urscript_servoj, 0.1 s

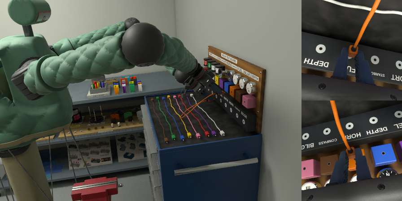R joints 114 47 -125 110 -128 58 -92, 885 -278 161, 68 -12 -72, 16 99 0, 14. L joints 105 9 -122 91 53 -52 95, 910 -143 73, 68 -12 -72, 16 99 0, 14. Torso joints 760. Camera 293 -1282 587, 22 90 -37, 96 -28 -10
servoj([1.9938, 0.8212, -2.1805, 1.9183, -2.2373, 1.0204, -1.6082]) # right
rq_move(223) # right
servoj([1.8243, 0.1607, -2.1315, 1.5907, 0.9211, -0.9071, 1.6619]) # left
rq_move(223) # left
set_torso([0.760])

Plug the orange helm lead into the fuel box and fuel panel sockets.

servoj([1.9805, 0.8070, -2.1770, 1.8744, -2.2313, 0.9982, -1.6251]) # right
rq_move(255) # right
servoj([1.8015, 0.1449, -2.1323, 1.5315, 0.9255, -0.8825, 1.6351]) # left
rq_move(254) # left
